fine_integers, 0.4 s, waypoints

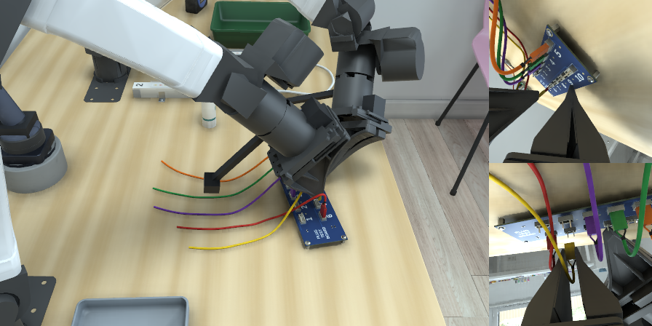R 429 -86 47, 68 14 -71, -21 98 0, 11. L 447 -26 21, -14 -73 -66, 73 37 -57, 0. Camera 329 -578 514, 1 76 -65, 100 0 1
42888,-8578,4700,-2490,23558,972,1139,44673,-2572,2105,11637,24230,-11685,0

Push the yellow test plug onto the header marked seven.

42831,-8264,4178,-2476,23637,882,801,44676,-2577,2133,11625,24246,-11618,0
